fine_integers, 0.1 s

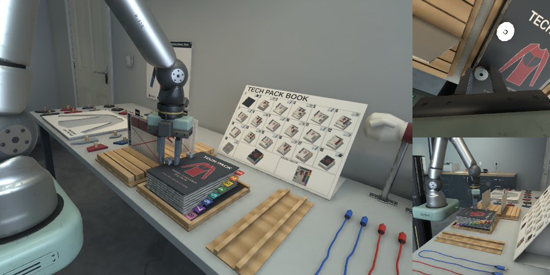R 372 -49 85, 0 0 -100, 53 -85 0, 33. Camera 12 -493 349, 71 62 -33, 68 -73 8
37195,-4905,8463,-30204,-8629,18,3285

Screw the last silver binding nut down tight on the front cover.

37168,-4916,8446,-30245,-8501,8,3995
